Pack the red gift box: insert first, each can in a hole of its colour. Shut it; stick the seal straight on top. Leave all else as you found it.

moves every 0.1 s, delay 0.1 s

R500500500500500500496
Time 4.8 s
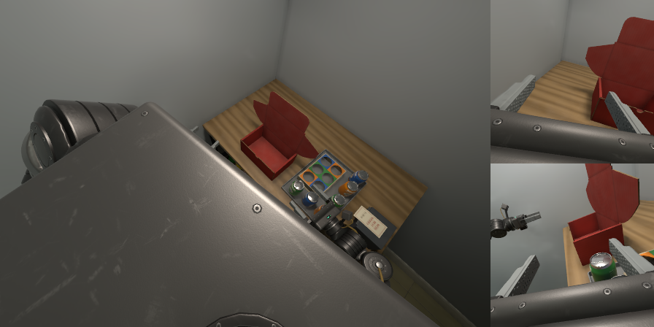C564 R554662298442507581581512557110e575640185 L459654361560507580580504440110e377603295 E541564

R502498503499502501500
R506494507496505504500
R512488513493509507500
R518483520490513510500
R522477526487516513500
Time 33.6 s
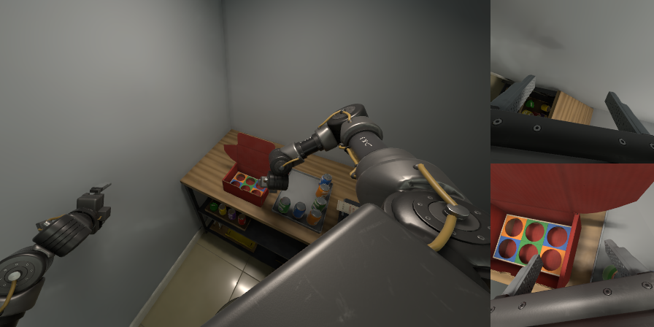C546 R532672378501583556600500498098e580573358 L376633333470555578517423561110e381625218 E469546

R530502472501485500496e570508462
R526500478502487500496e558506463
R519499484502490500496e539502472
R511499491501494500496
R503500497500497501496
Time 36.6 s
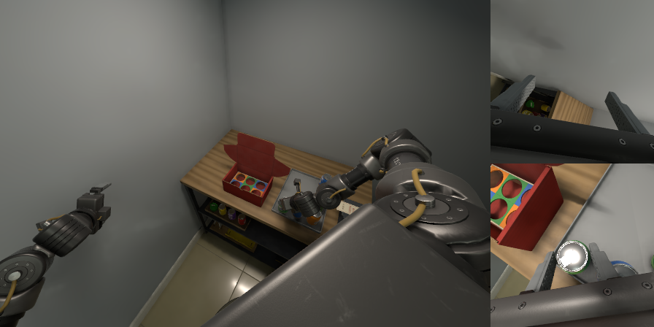C546 R548684364485581556597500525052e607582341 L376633333470555578518423561110e381625219 E469546

hold
R500500500500500500494
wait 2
R500489500
R500476500
R498462502
R493454505e510472500
R484454512e497474509
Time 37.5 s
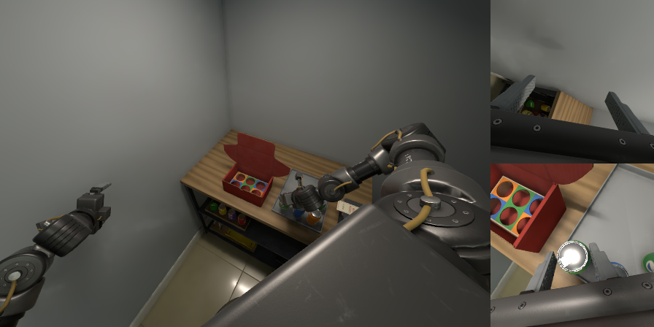C546 R547673364486582556597500525052e611576339 L376633333470555578518423561110e381625218 E469546

R476459521e481477519
R468471530e467485527
R462482536
R459492537
R458496537
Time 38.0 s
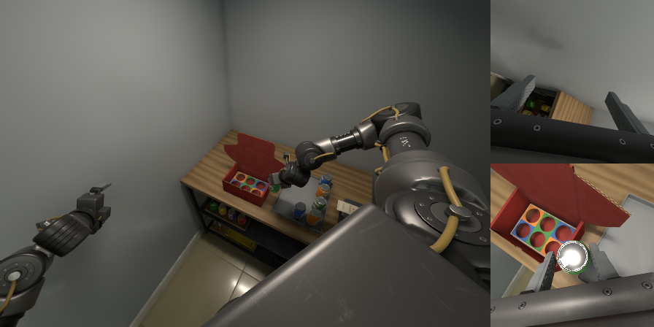C546 R530657380486582556597500525052e596566352 L376633333470555578517423561110e381625218 E469546

R458498536
R459499535e455499516
R461501534
R466505531
R478515523
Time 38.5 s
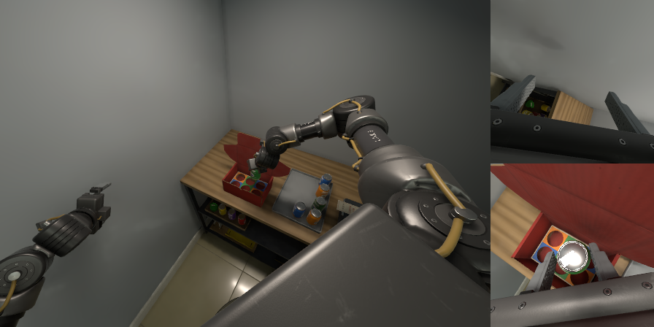C546 R509658399486582556597500525052e574567360 L376633333470555578517423561110e381625218 E469546

R490525515
R498526507
R502521503
R502511500
hold
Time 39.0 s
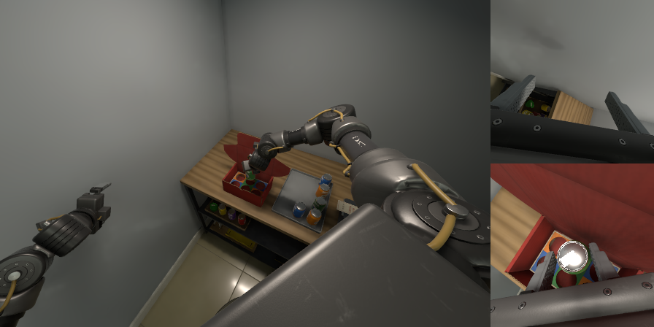C546 R506669403485582556597500525052e568574360 L376633333470555578518423561110e381625218 E469546

hold
hold
R500507500
R500515500
R500517500
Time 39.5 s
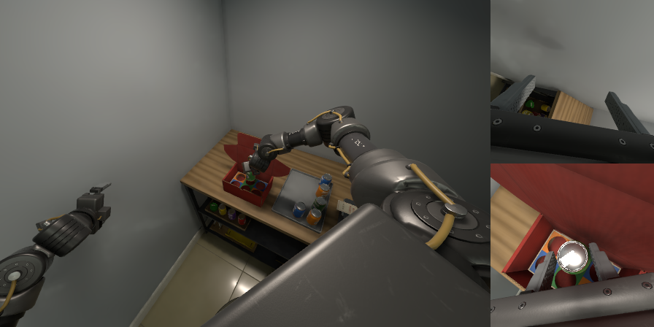C546 R506672404486582556597500525052e568576359 L376633333470555578518423561110e381625219 E469546

R500514500
R500513499
R500513499e494506499
R500515499e493507499
R500517499
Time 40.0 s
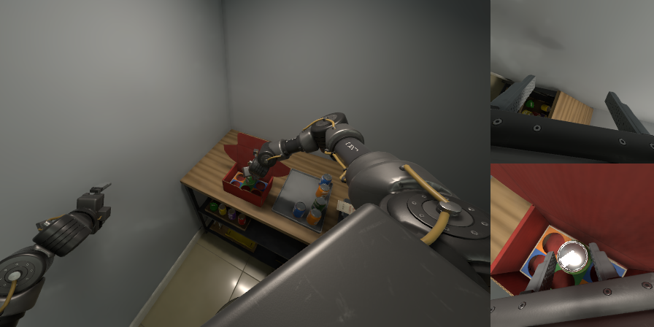C546 R506679404485582556597500525052e566580359 L376633333470555578517423561110e381625219 E469546

R500515499
R500509500
R501504500
hold
hold
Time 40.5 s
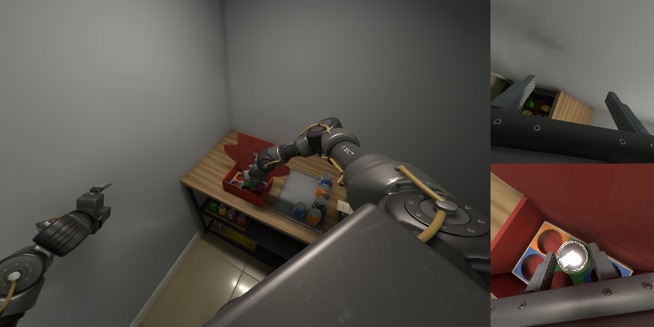C546 R506684404485581556597500525052e564584358 L376633333470555578518423561110e381625219 E469546

hold
R500501500500500500510
R500501500500500500505
hold
R500500500
R500498500
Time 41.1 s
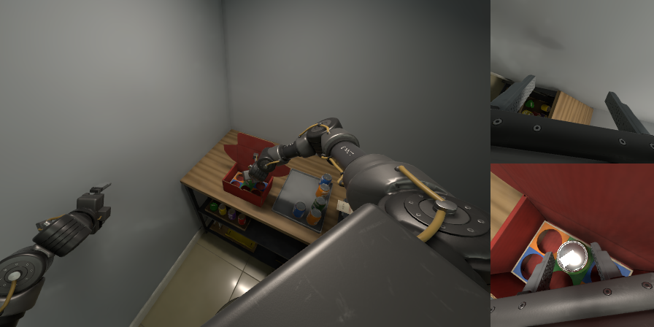C546 R506685404485581556597500525057e564584358 L376633333470555578518423561110e381625219 E469546

R500489500
R500479499500500500509
R501469494
R504466488
R517477478499501500500
